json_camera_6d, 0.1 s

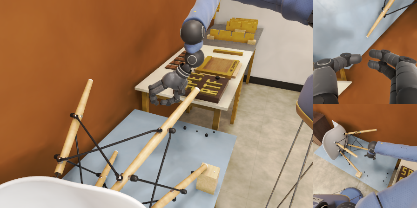R 8 -6 1093, -52 66 54, -83 -25 -50, 15, tips 0 -19 158, 15 18 160, -15 18 161. Base. Camera 889, 0 -86 -51
{"arm": {"position": [0.008, -0.006, 1.093], "rotation": [0.197, 0.711, -0.675, -0.828, -0.247, -0.503], "gripper": 0.015, "thumb": [0.000, -0.019, 0.158], "index": [0.015, 0.018, 0.160], "middle": [-0.015, 0.018, 0.161]}, "base": [0.000, 0.000, 0.000]}

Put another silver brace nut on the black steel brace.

{"arm": {"position": [0.047, -0.002, 1.144], "rotation": [0.040, 0.689, -0.723, -0.870, -0.332, -0.365], "gripper": 0.015, "thumb": [0.000, -0.019, 0.158], "index": [0.015, 0.019, 0.160], "middle": [-0.015, 0.018, 0.161]}, "base": [0.000, 0.000, 0.000]}
